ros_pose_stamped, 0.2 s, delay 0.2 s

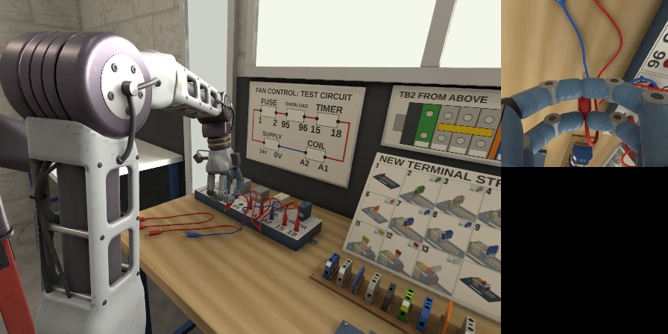R 696 150 928, 7 -16 -98, 96 29 2, 0, tips 18 -7 130, 18 3 130, -18 9 130, -18 -9 130. Base. Camera 247 -312 1246, 72 62 -32, 66 -75 5
pose: {position: {x: 0.6960, y: 0.1498, z: 0.9276}, orientation: {x: 0.596, y: 0.798, z: -0.045, w: 0.077}}
gripper: {position: 0.0000}
thumb: {thumb_x: 0.0181, thumb_y: -0.0068, thumb_z: 0.1300}
index: {index_x: 0.0184, index_y: 0.0032, index_z: 0.1300}
middle: {middle_x: -0.0184, middle_y: 0.0091, middle_z: 0.1304}
ring: {ring_x: -0.0184, ring_y: -0.0090, ring_z: 0.1304}
base: {forward: 0.0000, left: 0.0000, turn_left: 0.000}

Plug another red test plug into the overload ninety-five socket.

pose: {position: {x: 0.7684, y: 0.1749, z: 0.9124}, orientation: {x: 0.426, y: 0.857, z: -0.124, w: 0.263}}
thumb: {thumb_x: 0.0182, thumb_y: 0.0063, thumb_z: 0.1210}
index: {index_x: 0.0184, index_y: -0.0173, index_z: 0.1140}
middle: {middle_x: -0.0184, middle_y: -0.0114, middle_z: 0.1159}
ring: {ring_x: -0.0184, ring_y: 0.0115, ring_z: 0.1159}
base: {forward: 0.0001, left: 0.0000, turn_left: 0.000}
